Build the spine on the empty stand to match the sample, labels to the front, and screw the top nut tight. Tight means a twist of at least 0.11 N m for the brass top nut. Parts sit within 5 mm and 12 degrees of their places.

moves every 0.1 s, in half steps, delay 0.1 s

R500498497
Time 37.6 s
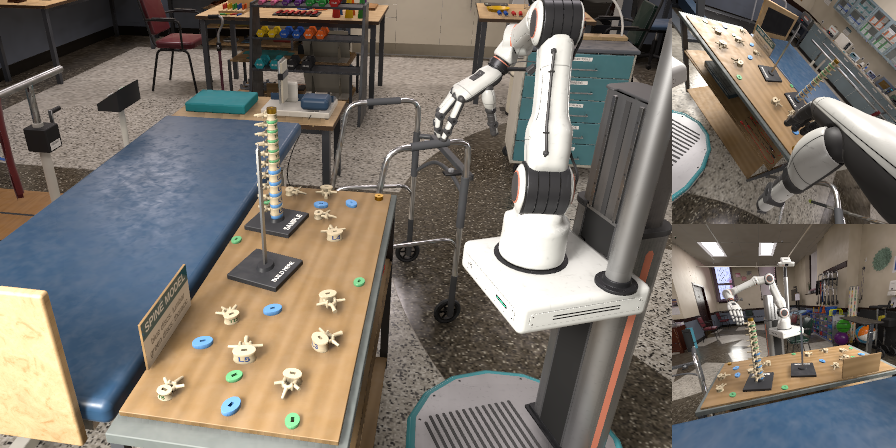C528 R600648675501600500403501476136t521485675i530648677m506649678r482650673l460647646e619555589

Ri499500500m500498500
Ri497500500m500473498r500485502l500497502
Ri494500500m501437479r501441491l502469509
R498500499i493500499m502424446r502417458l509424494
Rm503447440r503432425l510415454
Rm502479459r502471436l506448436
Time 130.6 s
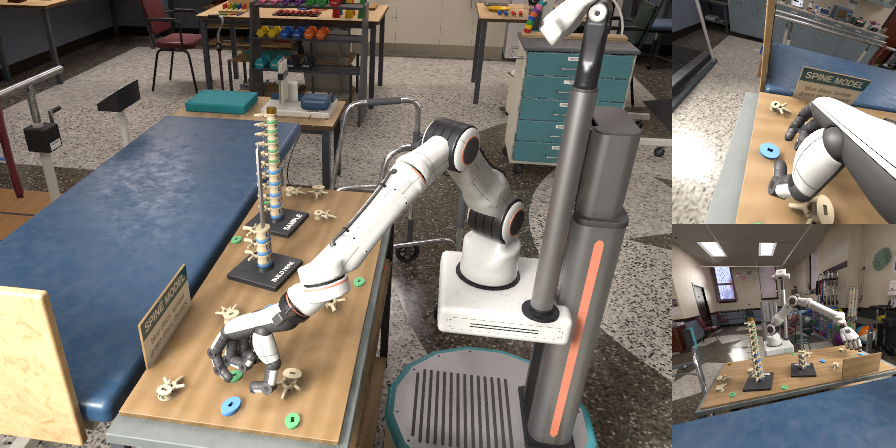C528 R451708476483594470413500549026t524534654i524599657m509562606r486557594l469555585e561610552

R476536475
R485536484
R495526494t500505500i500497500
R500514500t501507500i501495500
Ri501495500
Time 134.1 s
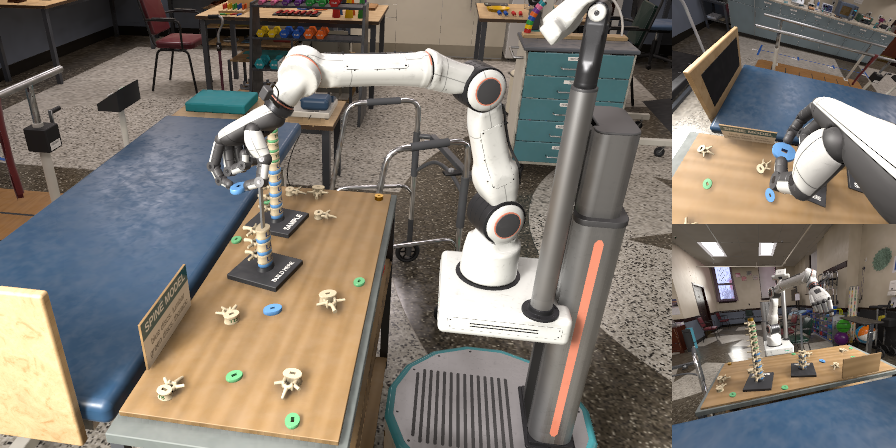C528 R448630555493593465410509542015t524540654i525590656m509564589r486561580l469559572e584588591

R529424600499496509500
R526440610500498507500
R524456616501500506500
R520476619504500505500
R519488620505502504500
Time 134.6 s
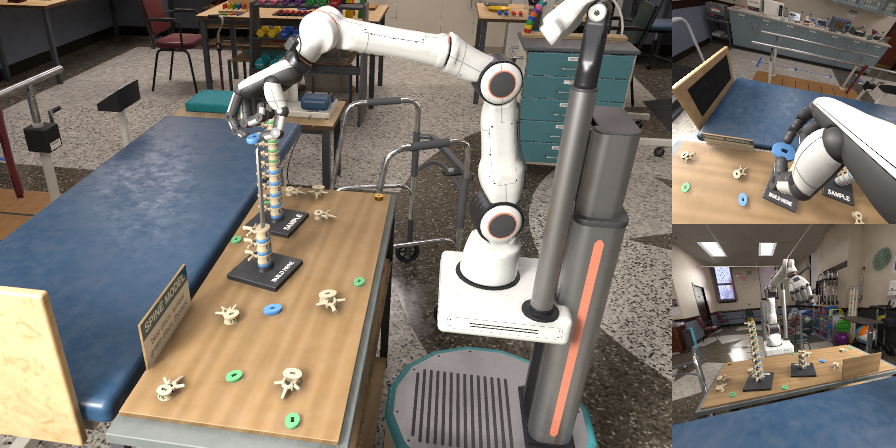C528 R454616584488593464408503540015t524540654i525590656m509564589r486561580l469559572e594586596

R517502606506504502500
R514508589506504502500
R509516566
R505520544504502501500
R499522514
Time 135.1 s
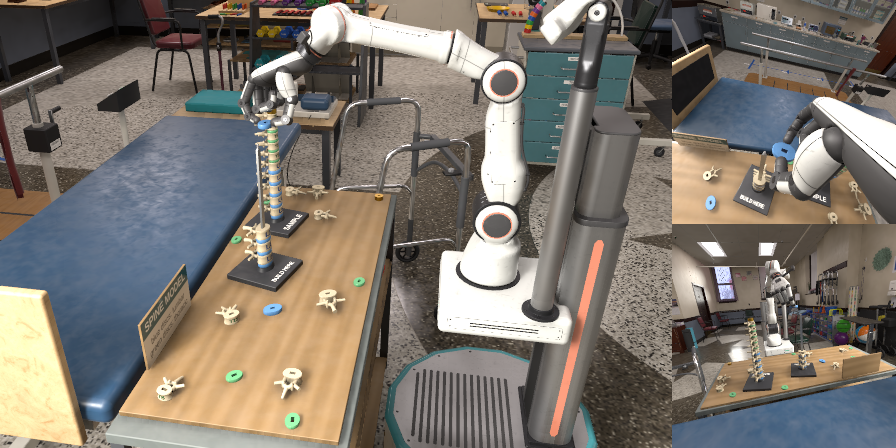C528 R457619606486594468409501542015t524540654i525590656m509564589r486561580l469559572e597586597

R496520492
R495512486
hold
hold
hold
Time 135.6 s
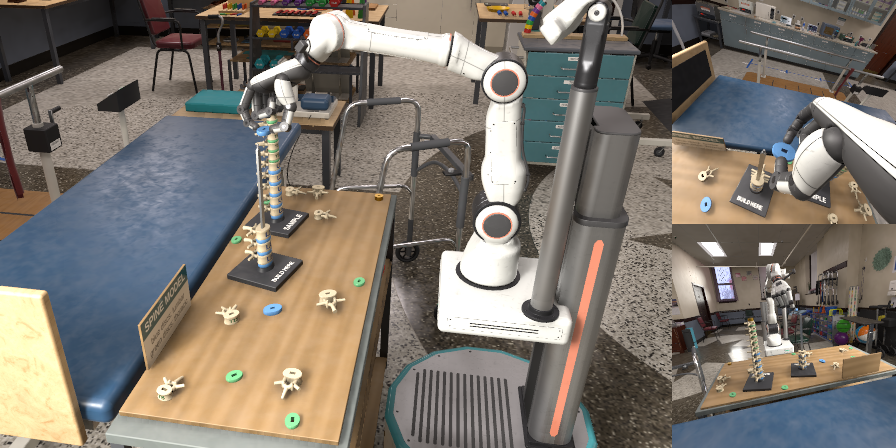C528 R456622605486594469409500542015t524540654i525590656m509564589r486561580l469559572e597586597

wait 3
R503498500
hold
hold
R502500501
hold
R499500492
R494500481500500497500
R490502470499498494500
R486504465499498494500
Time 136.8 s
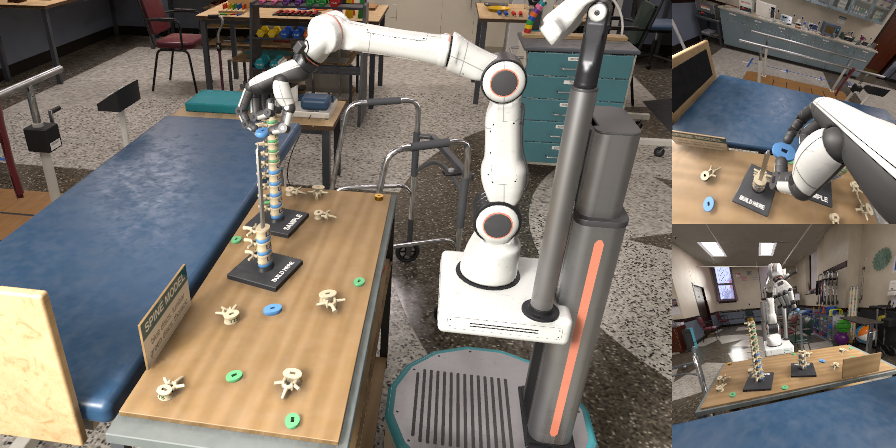C528 R455622602487594469409502542015t524540654i525590656m509564589r486561580l469559572e596586597

R488508469498498496500
R494512478
R497512490499500502500
R501510498
R502508501
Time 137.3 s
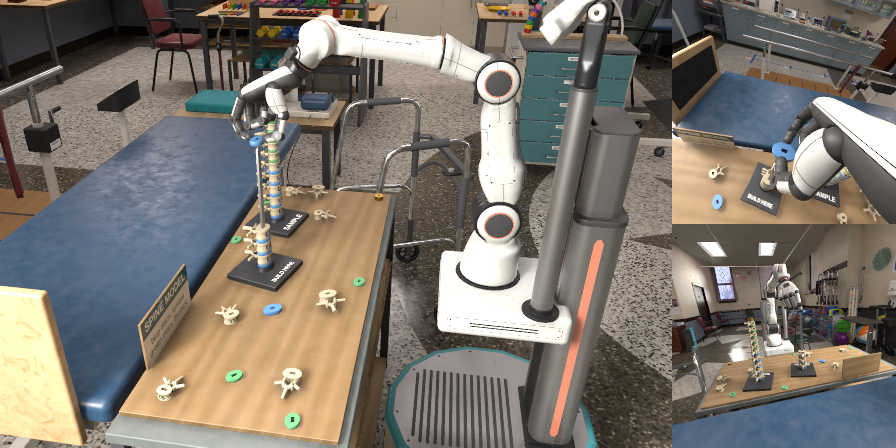C528 R452626596489594468409504541015t524540654i525590656m509564589r486561580l469559572e592586597

R502508501
hold
hold
hold
R503506502
R503512502
